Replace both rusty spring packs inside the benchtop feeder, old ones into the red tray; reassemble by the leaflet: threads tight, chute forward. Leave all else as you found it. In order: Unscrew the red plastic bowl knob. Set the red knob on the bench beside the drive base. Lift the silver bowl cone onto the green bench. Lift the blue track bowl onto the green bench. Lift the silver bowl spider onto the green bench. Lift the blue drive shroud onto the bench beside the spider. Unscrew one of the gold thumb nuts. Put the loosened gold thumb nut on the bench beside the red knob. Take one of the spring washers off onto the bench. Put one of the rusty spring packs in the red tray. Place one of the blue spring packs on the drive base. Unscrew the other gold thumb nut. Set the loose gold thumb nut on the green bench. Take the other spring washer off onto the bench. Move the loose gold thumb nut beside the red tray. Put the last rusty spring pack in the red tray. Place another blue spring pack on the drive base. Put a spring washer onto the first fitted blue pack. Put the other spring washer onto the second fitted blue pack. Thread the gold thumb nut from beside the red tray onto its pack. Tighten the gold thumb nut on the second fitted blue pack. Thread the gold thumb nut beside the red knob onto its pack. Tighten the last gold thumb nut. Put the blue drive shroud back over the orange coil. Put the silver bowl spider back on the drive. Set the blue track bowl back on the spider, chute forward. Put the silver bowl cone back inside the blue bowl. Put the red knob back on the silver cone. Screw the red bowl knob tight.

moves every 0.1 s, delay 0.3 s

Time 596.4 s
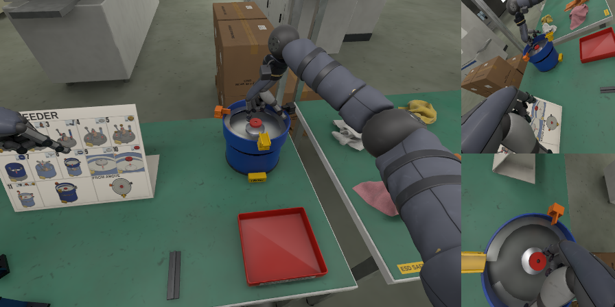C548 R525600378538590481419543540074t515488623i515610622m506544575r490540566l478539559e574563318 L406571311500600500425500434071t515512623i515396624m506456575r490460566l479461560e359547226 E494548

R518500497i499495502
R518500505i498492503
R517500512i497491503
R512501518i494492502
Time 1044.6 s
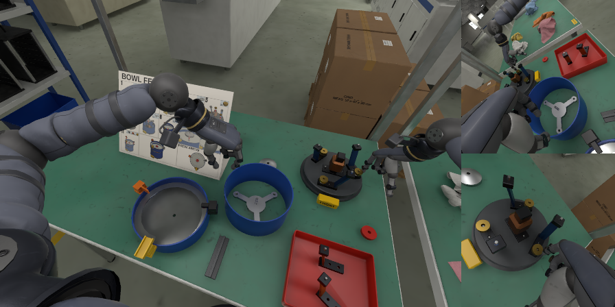C548 R608628339494594466493534594072t515488623i514608622m506543574r490540566l478539560e622568254 L495600332500600499400500505017t515476624i515431625m506457574r490460566l478461559e397570314 E520548

R493500497i503499500 L499500500
R492500498i504500500
R491500498i505499501e501497500
R489500499i506497502
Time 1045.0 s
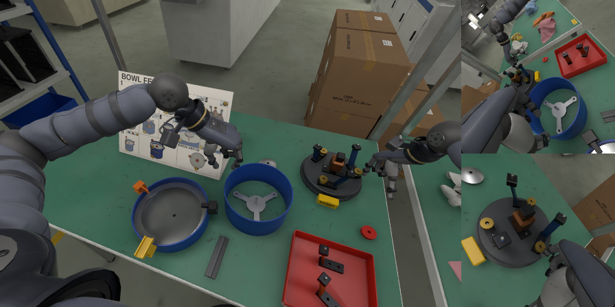C548 R607628337494594466494534594069t515488623i513601624m506543574r490540566l478539560e622568252 L495600332500600499400500505017t515476624i515431625m506457574r490460566l478461559e397570314 E520548

R488500500i507496502
R501499500500499500500
Ri505499501
Ri501502500
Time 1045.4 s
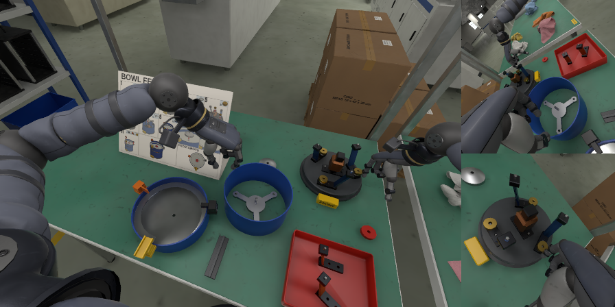C548 R605628336494594466495534594068t515488623i512599625m506543574r490540566l478539560e623567252 L495600332500600500400500505017t515476624i515431625m506457574r490460566l478461559e397570314 E520548

Ri497506498
Ri496507498 L501500500
R500500500i498508497
Ri497508497
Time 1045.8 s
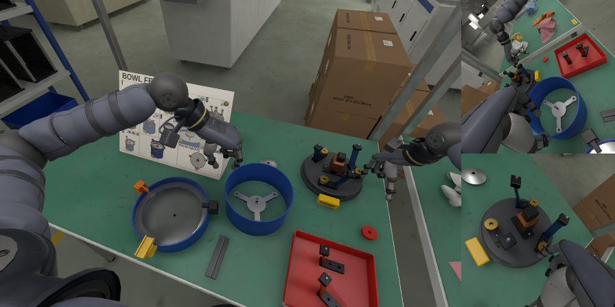C548 R606628336494594466494534594068t515488623i519598626m506543574r490540566l478539560e623567252 L495600332500600500400500505017t515476624i515431625m506457574r490460566l478461559e397570314 E520548

Ri497508497
Ri497509496
Ri498510496
R500499500500499501500i499510496 L499500500
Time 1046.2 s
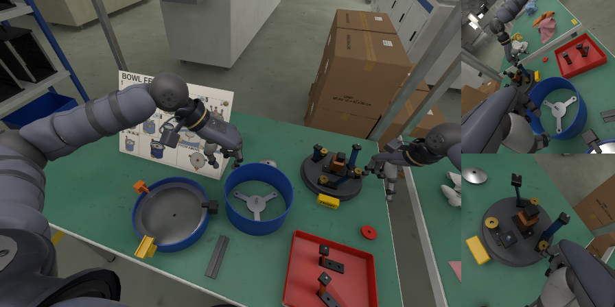C548 R606628336494594465494534594069t515488623i515601625m506543574r490540566l478539560e623567252 L495600332500600500400500505017t515476624i515431625m506457574r490460566l478461559e398570314 E520548

R501498499i499510496
R501494499i500510496
R500486501i500509496
R498484508
R496489516
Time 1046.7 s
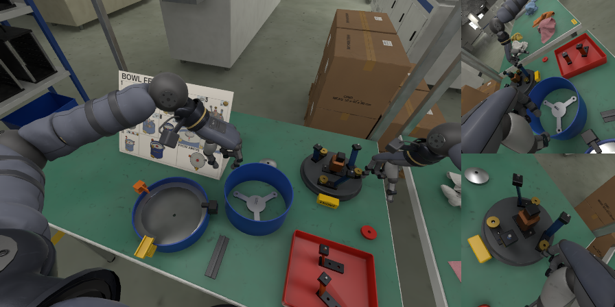C548 R606628335494593465493535593071t515488623i514605624m506543574r490540566l478539560e624567251 L495600332500600500400500505017t515476624i515431625m506457574r490460566l478461559e397570314 E520548

R494495522i501500500
R494498524i501498501
R495499518i501498501
R498499508500500500500 L501500499
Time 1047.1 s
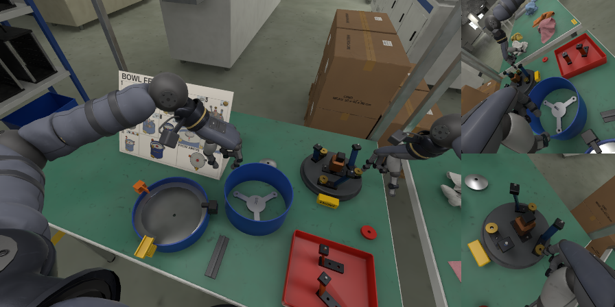C548 R605623340494594465493534594073t515488623i514609622m506543574r490540566l478539560e621565256 L495600332500600500400500505017t515476624i515431625m506457574r490460566l478461559e397570314 E520548

hold
hold
hold
hold
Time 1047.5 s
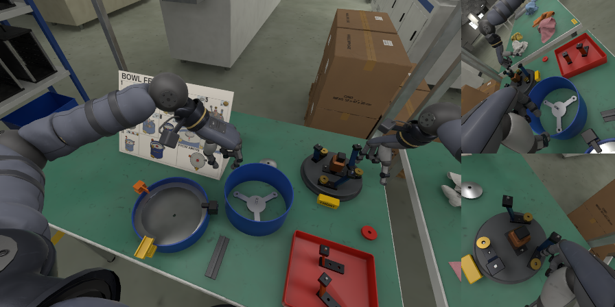C548 R604622346494593465493535594072t515488623i515606624m506543574r490540566l478539560e618565261 L495600332500600499400500505017t515476624i515431625m506457574r490460566l478461559e398570314 E520548

R499500500
hold
R500500500
hold
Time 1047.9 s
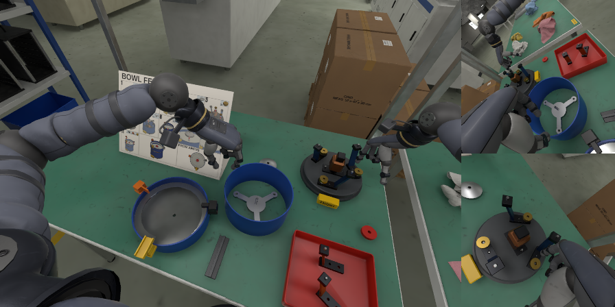C548 R603622346494593465493534594072t515488623i515606624m506543574r490540566l478539560e618565261 L495600332500600499400500505017t515476624i515431625m506457574r490460566l478461559e397570314 E520548

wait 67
Li500499500
Lt500506502i500492502m499500507
Lt500517502i502482502m499493525
Lt500529501i506474501m498469545
Lt500529497i506474498m501445542
Lt500521496i503483497m504447525
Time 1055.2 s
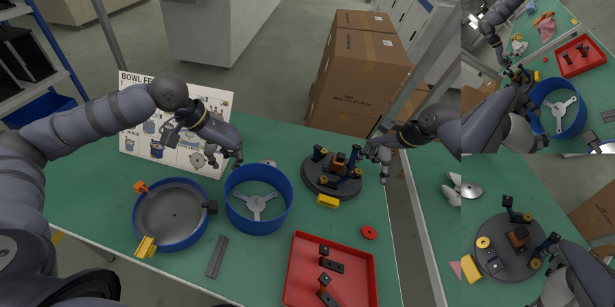C548 R603622346494594465493534594072t515488623i515606624m506543574r490540566l478539560e618565261 L495600332500600499400500505022t515479625i515426626m506457578r490460566l478461559e397570314 E520548

Li503490497m500465506
Li502496499m500484500
hold
hold
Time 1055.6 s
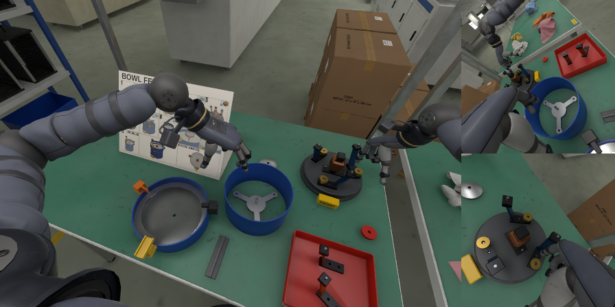C548 R603622346494594465493534594072t515488623i515606624m506543574r490540566l478539560e618565261 L495600332500600499400500505095t515510623i522397625m507404626r490460566l478461559e397570314 E520548

hold
hold
hold
Ri501500500m500500504
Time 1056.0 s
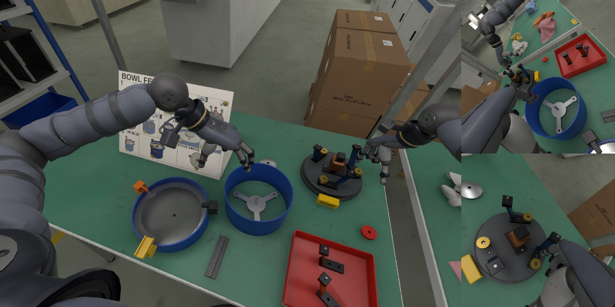C548 R603622346494594465493534594072t515488623i515606624m506543574r490540566l478539560e618565261 L495600332500600500400500505096t515512623i523394624m506393625r490460566l478461559e397570314 E520548

Ri504500500m499505522
Ri506500500m498523542
Ri507502500m499554544
Rm500556528
Rm502538508
Rm502517500
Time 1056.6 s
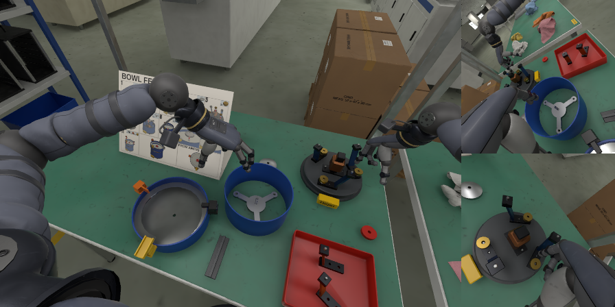C548 R603622346494594465493534594080t515488623i521602625m504565616r490540566l478539560e618565261 L495600332500600500400500505096t515512623i523394624m506393625r490460566l478461559e397570314 E520548

Rm502510499
Rm502509499 L499500501
Rm501507499
Rm501506499
